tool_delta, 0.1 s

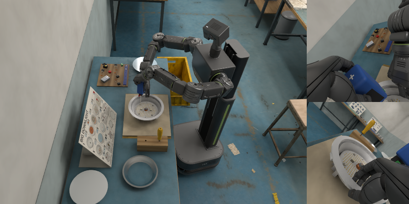R 22 1336 1298, 0 99 -15, 2 -15 -99, 14, tips 15 28 104, 21 54 106, 6 54 105, -9 36 47, -18 35 43. L -25 1171 1227, 2 100 4, 88 0 -48, 36, tips 14 -13 104, 21 -62 105, 6 -61 105, -9 -36 47, -18 -35 42. Base. Camera 1410, 4 74 68, 100 -5 0

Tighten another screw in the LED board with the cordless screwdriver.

R500499500501500500486t503532483i496480492m499485492r500499500l500500500 L500500499500500500485t503464487i497518495m499516494r500500500l500500500 B500500500
